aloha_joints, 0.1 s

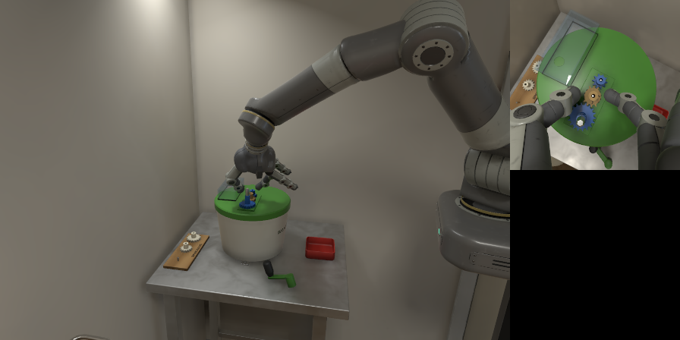R joints -56 44 -57 102 -4 44 138, 671 3 225, 29 -47 -84, -81 -58 5, 33, tips 0 -33 176, 30 121 160, 0 24 178, -30 125 157. Torso joints 743. Camera 269 914 612, 37 -87 -32, -92 -39 0
[-0.970, 0.766, -0.999, 1.772, -0.067, 0.774, 2.407, 0.22, 0.000, -0.033, 0.176, 0.030, 0.121, 0.160, 0.000, 0.024, 0.178, -0.030, 0.125, 0.157, 0.743]

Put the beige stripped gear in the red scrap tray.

[-0.963, 0.786, -0.988, 1.775, -0.049, 0.756, 2.419, 0.15, 0.000, -0.029, 0.175, 0.030, 0.124, 0.157, 0.000, 0.018, 0.177, -0.030, 0.125, 0.157, 0.743]
